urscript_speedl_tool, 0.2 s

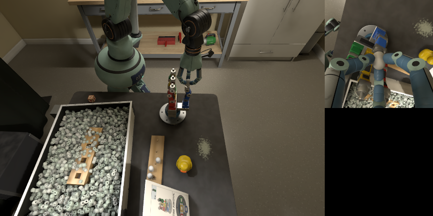R 91 523 530, -3 100 -1, -11 -2 -99, 17, tips 0 -16 145, 15 8 146, -14 8 146. Base. Camera 802, -4 81 59, 100 5 0

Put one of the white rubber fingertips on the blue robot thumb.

speedl(in_tool([0.001, -0.001, 0.029, 0.00, 0.00, 0.00]), a=5)
rq_move(252)
set_thumb([0.000, 0.000, 0.000])
set_index([0.000, 0.000, 0.000])
set_middle([0.000, 0.000, 0.000])
set_base([0.000, 0.000, 0.00])
